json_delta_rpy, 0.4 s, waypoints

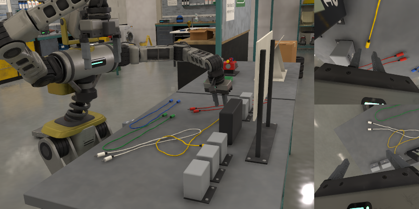R 397 -236 352, 0 0 -100, 0 100 0, 110. L 495 370 72, 1 34 -94, -100 3 0, 31. Base. Camera 1069 -900 491, -57 77 -29, 81 58 -4

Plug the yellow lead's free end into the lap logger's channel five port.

{"right": {"position": {"x": 0.1, "y": -0.1, "z": 0.5}}, "left": {"position": {"x": -1.4, "y": 8.0, "z": -8.5}, "rotation": {"roll": 0.1, "pitch": 0.0, "yaw": 1.2}}, "base": {"forward": 0.2, "left": 0.0, "turn_left": 0.0}}
